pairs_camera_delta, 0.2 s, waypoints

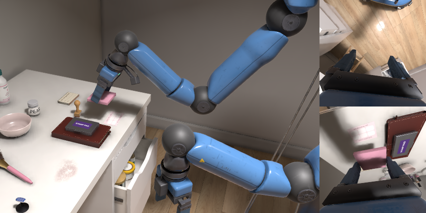R -206 -47 1205, -45 69 56, -30 48 -83, 75. L 28 266 889, -6 86 51, 47 48 -74, 94. Camera 700, 6 -86 -51

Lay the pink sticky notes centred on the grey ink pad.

R: position x=-26 y=+26 z=-41 rotation rx=-0.2 ry=-0.3 rz=+0.1 grip=-6 | L: position x=+0 y=+0 z=+0
